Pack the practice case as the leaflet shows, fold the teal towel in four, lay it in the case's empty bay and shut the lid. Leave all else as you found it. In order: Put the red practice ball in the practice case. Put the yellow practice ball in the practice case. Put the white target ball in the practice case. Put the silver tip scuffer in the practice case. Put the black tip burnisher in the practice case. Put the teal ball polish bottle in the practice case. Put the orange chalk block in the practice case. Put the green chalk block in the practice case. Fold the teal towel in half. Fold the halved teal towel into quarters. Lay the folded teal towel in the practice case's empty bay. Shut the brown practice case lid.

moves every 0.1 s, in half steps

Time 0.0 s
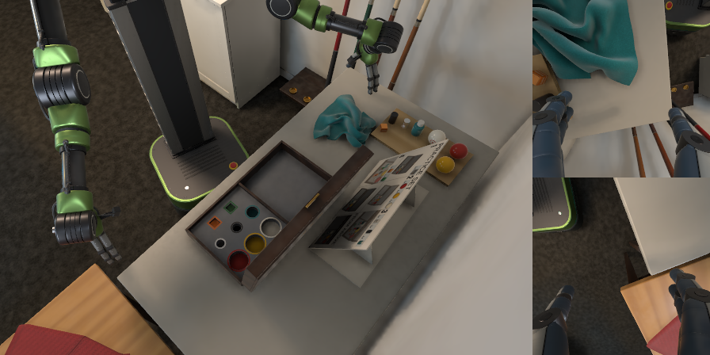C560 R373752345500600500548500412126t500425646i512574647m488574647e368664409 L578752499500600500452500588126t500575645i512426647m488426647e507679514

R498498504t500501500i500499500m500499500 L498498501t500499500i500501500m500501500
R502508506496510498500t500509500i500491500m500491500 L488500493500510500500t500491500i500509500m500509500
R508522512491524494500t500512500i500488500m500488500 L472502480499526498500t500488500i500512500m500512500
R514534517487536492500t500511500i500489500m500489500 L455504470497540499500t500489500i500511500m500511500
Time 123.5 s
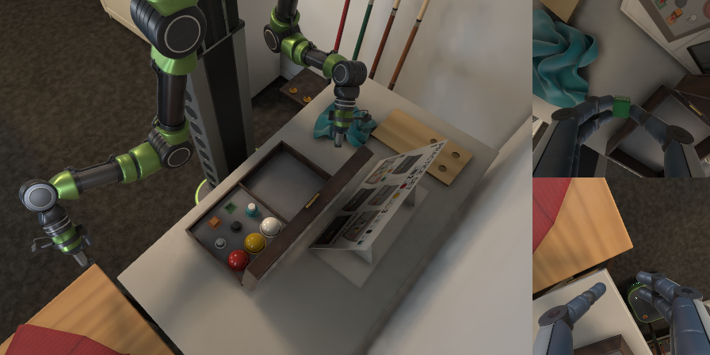C560 R364748333500600500454500589042t500470645i512529646m488529646e423713398 L546749426501600501482501402019t500518645i512482646m488482646e505714513

L363500454499524502500
L365500448499524502500
L369500438499524502500
L371500431499524502500
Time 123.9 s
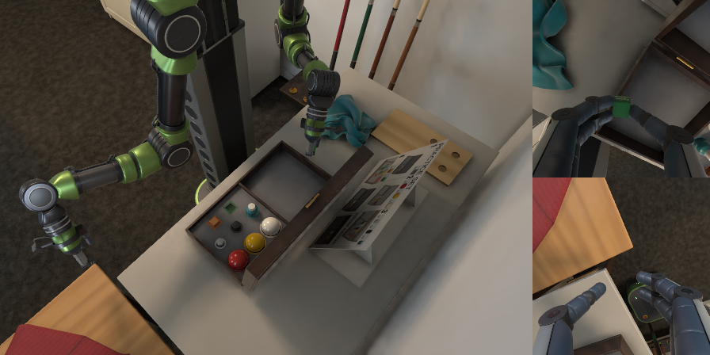C560 R364748333500600500454500589042t500470645i512529646m488529646e423713398 L524749417501600501469501405019t500518645i512482646m488482646e512714517

L374500427499524502500
L374500425499524502500
L375500422499524502500
L375498422499522502500
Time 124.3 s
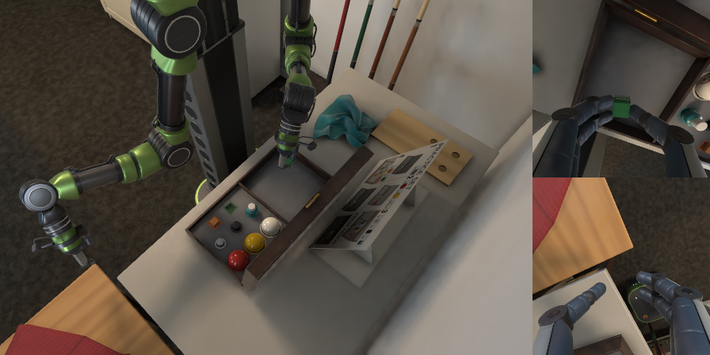C560 R364748333500600500454500589042t500470645i512529646m488529646e423713398 L504750405501600501456501410019t500518645i512482646m488482646e518716506

L375498422499522502500
L375498422499522502500
L375498422499524502500
L375498422499524502500
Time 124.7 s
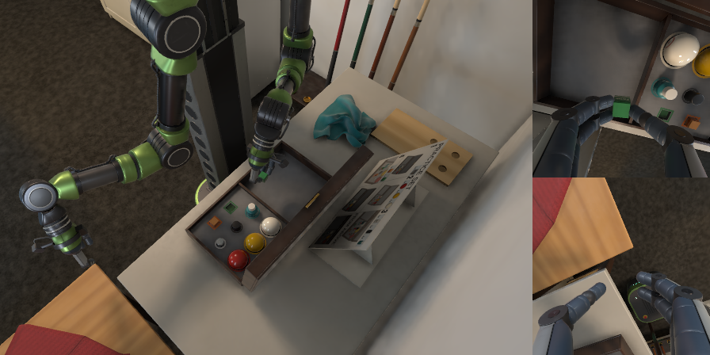C560 R364748333500600500454500589042t500470645i512529646m488529646e423713398 L484750393501600500445501416019t500518645i512482646m488482646e517717490

L377502422499524502500
L378508424501524502500
L393526434500522500500
L415550447498516501500
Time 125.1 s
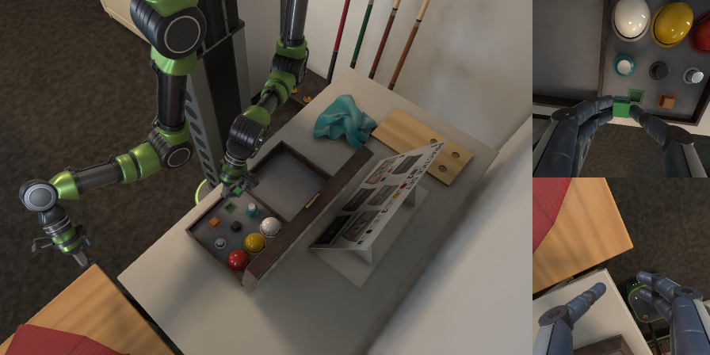C560 R364748333500600500454500589042t500470645i512529646m488529646e423713398 L466752381501600501435501424019t500518645i512482646m488482646e509714474

L443570466498510501500
L468578482
L488564493
L498542499
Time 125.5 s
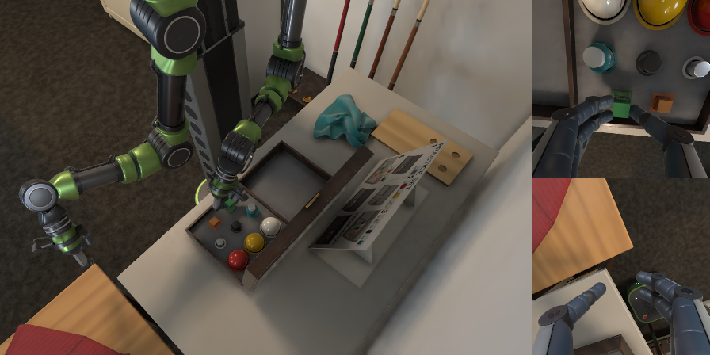C560 R364748333500600500454500589042t500470645i512529646m488529646e423713398 L460763377501600501433501426019t500518645i512482646m488482646e506713469

hold
hold
hold
hold
L499502504
